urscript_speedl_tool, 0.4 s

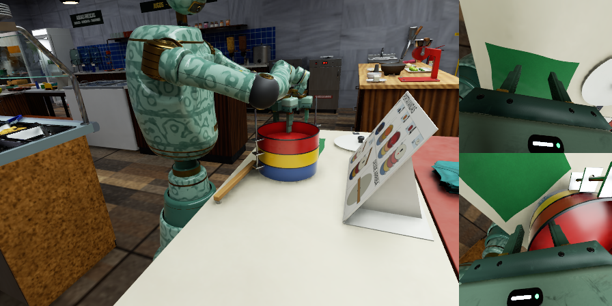R 187 317 999, 1 100 0, 65 -1 -76, 50. L 306 364 1225, 1 100 -1, 90 -1 -44, 55. Base. Camera 446, -3 38 93, 100 7 0

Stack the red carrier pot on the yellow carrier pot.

speedl(in_tool([-0.067, -0.045, -0.027, -0.01, -0.01, 0.54]), a=5) # right
rq_move(140) # right
speedl(in_tool([0.000, 0.000, 0.000, 0.00, 0.00, 0.00]), a=5) # left
rq_move(127) # left
set_base([0.000, 0.000, 0.000])
